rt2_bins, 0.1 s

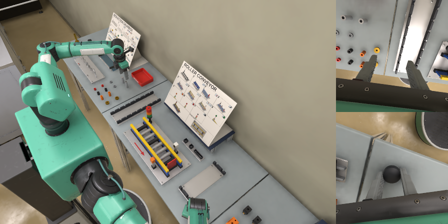R 354 -426 11, 0 0 -100, -49 87 0, 33. L 520 459 229, 1 0 -100, -1 -100 0, 60. Base. Camera 79 -618 1217, 37 52 -77, 80 -60 -1

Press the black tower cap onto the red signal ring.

0 128 128 128 128 128 128 253 128 128 128 128 128 128 116 128 128 128
